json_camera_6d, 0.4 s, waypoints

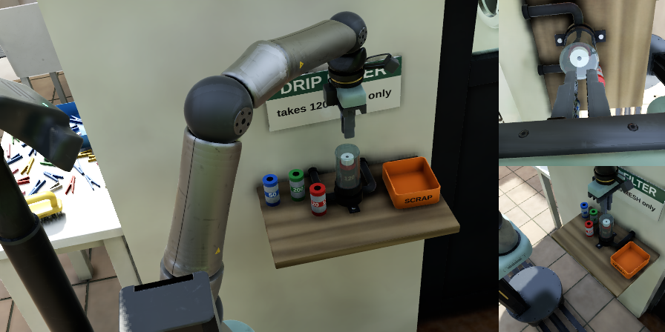R 205 -76 1247, 12 76 63, 14 62 -77, 9. Camera 952, -13 -76 -63
{"arm": {"position": [0.205, -0.076, 1.247], "rotation": [0.982, -0.186, 0.033, 0.143, 0.619, -0.772], "gripper": 0.009}}

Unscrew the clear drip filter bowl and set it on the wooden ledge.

{"arm": {"position": [0.208, -0.043, 1.278], "rotation": [0.992, -0.086, -0.089, -0.013, 0.641, -0.768], "gripper": 0.080}}
